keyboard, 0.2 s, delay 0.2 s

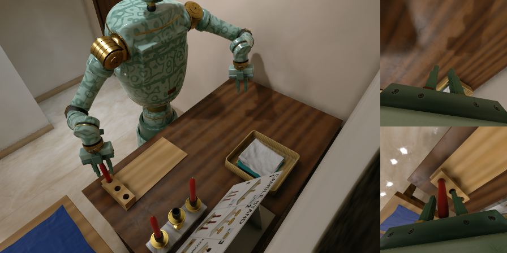R -351 782 518, 7 98 -21, 95 0 31, 38. L 238 718 942, 15 98 -13, 95 -18 -25, 24. Base. Camera 897, -2 72 69, 100 2 0

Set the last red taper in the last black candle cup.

R> a1 s1 x7
